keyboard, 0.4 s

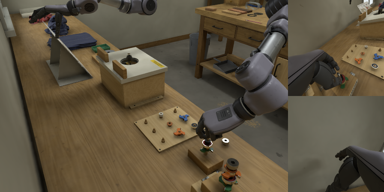R -437 274 1010, -57 80 -18, -82 -56 10, 96, tips 15 -12 123, 26 105 124, 5 106 125, -16 106 122, -40 102 103. L 197 493 558, -1 97 26, 100 1 -1, 19, tips 15 -31 125, 22 -67 126, 5 -63 125, -12 -43 56, -28 -40 50. Base. Camera 1463, -1 53 85, 100 3 0

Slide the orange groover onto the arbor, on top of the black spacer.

L> a23 r2 w54 k8 e7 j4 z33 thumb 0 14 0 index 1 -12 0 middle 0 -14 0 ring 0 2 7 little 0 1 5
